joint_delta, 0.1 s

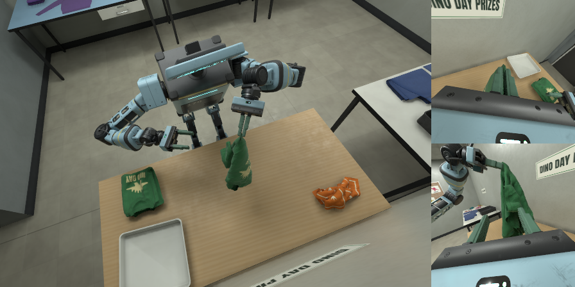R joints 60 71 -25 141 75 -10 -169, 440 -151 378, 53 84 15, 84 -54 0, 62. L joints 138 31 -67 98 -104 68 38, 577 39 523, 71 -53 -45, -60 -80 0, 4. Torso joints 393. Base. Camera 917 -139 1131, -48 11 -87, 34 94 -7

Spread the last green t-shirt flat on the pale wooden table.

R485436581502432388575500 L526480479497466545570502 B500500500
